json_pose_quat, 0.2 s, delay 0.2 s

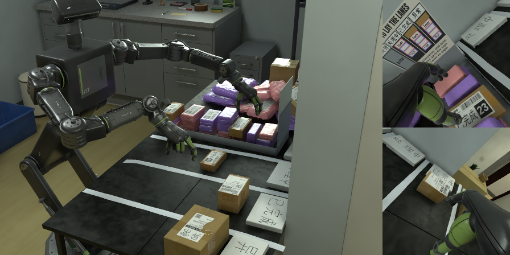R 556 -48 183, 7 1 -100, 99 10 7, 96, tips 15 -10 123, 23 103 125, 7 104 125, -10 40 66, -21 39 60. L 584 487 156, 7 1 -100, -100 0 -7, 84, tips 15 2 124, 24 -96 125, 6 -96 126, -10 -40 66, -22 -39 60. Base. Camera 1407 -1339 1073, -47 76 -45, 85 52 -2
{"right": {"position": [0.556, -0.048, 0.183], "rotation": [0.023, 0.671, 0.741, 0.027], "gripper": 0.096, "thumb": [0.015, -0.010, 0.123], "index": [0.023, 0.103, 0.125], "middle": [0.007, 0.104, 0.125], "ring": [-0.010, 0.040, 0.066], "little": [-0.021, 0.039, 0.060]}, "left": {"position": [0.584, 0.487, 0.156], "rotation": [0.030, -0.706, 0.707, -0.023], "gripper": 0.084, "thumb": [0.015, 0.002, 0.124], "index": [0.024, -0.096, 0.125], "middle": [0.006, -0.096, 0.126], "ring": [-0.010, -0.040, 0.066], "little": [-0.022, -0.039, 0.060]}, "base": [0.000, 0.000, 0.000]}

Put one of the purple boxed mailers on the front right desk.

{"right": {"position": [0.555, -0.048, 0.183], "thumb": [0.015, -0.011, 0.123], "index": [0.023, 0.104, 0.125], "middle": [0.006, 0.105, 0.125]}, "left": {"position": [0.554, 0.480, 0.161], "rotation": [0.030, -0.736, 0.676, -0.022], "ring": [-0.010, -0.040, 0.065], "little": [-0.021, -0.039, 0.060]}}
